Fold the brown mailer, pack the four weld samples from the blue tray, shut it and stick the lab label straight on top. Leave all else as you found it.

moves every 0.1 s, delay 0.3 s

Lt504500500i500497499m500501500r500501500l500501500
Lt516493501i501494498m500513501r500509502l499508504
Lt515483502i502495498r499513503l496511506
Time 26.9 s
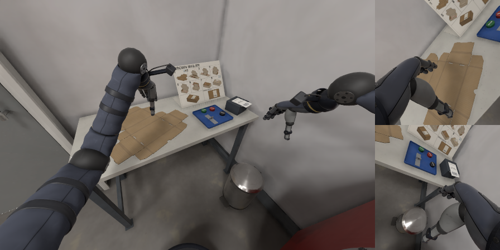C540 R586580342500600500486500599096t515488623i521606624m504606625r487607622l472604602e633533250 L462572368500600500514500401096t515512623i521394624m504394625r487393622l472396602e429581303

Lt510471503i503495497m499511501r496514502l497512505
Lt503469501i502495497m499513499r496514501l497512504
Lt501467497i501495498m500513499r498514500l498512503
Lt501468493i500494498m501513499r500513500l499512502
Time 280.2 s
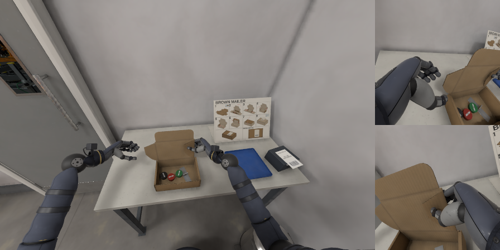C539 R502632360413547515508483598000t520544621i520561626m504558626r487556622l473558609e571636257 L435626347580559512511505401045t515484624i521424626m504423625r487423622l472421609e399625243

hold
hold
hold
hold
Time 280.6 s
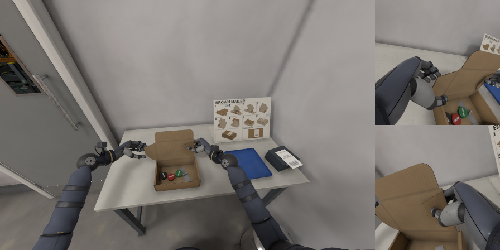C539 R502632359413547515508483598000t520545621i520561626m504558626r487556622l473558609e571636257 L444628351586550510511500401045t515484624i521424626m504423625r487423622l472421609e404627245

L498502502
hold
L499502502
hold
hold
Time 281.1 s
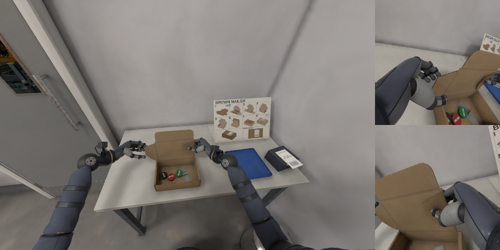C539 R502632359413547515508483598000t520545621i520561626m504558626r487556622l473558609e571636257 L444629351586550510511500401045t515484624i521424626m504423625r487423622l472421609e404627245

L499501502
L499501499
L500501493
L501502489
L502502488
L503502489e503504488
L504503489
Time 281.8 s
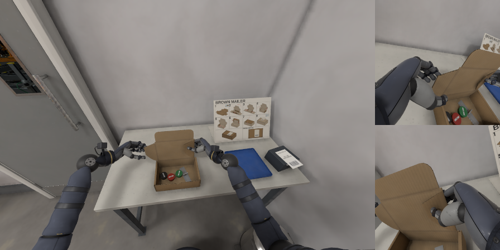C540 R502632359413547515508483598000t520545621i520561626m504558626r487556622l473558609e571636257 L444629349586550510511500401045t515484624i521423626m504423625r487423622l472421609e404628244

L506504490
L508503491i499504499
L510503491i499505499
L511503492i499506499
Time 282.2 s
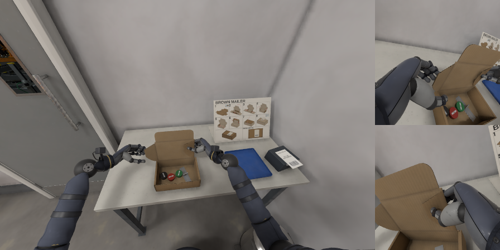C539 R502632359413547515508483598000t520544621i520561626m504558626r487556622l473558609e571636257 L445629344586550510512500401047t515484624i522420626m504423625r487423622l472421609e405629239

L508503495
L504502498i500506500
hold
hold
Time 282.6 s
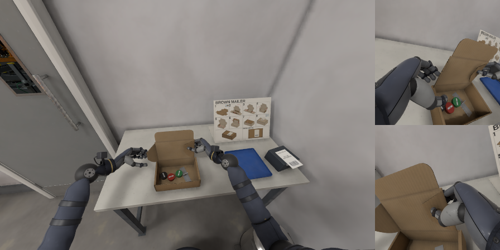C539 R502632359413547515508483598000t520544621i520561626m504558626r487556622l473558609e571636257 L449630340586550510512500401046t515484624i521421625m504423625r487423622l472421609e406630235

hold
hold
L508499500t500497500i500502500r500506500l500506500
L515497499t501492499i500504500m500502500
